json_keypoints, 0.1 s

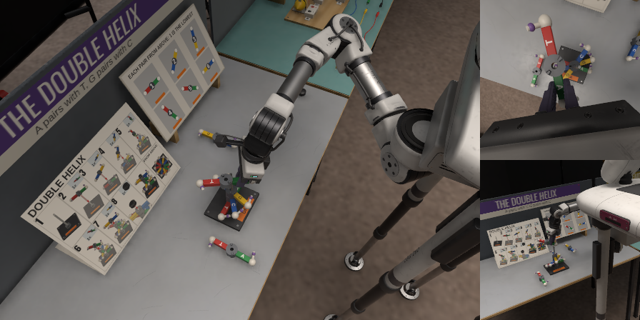R 605 182 998, 22 14 -96, 52 -85 0, 15. Base. Camera 386 610 1803, 26 -50 -83, -89 -45 0
{"arm": {"points": [578.7, 164.7, 1113.7, 596.3, 196.5, 998.0, 614.5, 166.6, 997.9]}, "base": [0.0, 0.0, 0.000]}

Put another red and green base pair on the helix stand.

{"arm": {"points": [575.2, 160.4, 1115.7, 600.7, 181.9, 1000.0, 608.1, 163.3, 999.9]}, "base": [-0.2, 0.2, 0.000]}
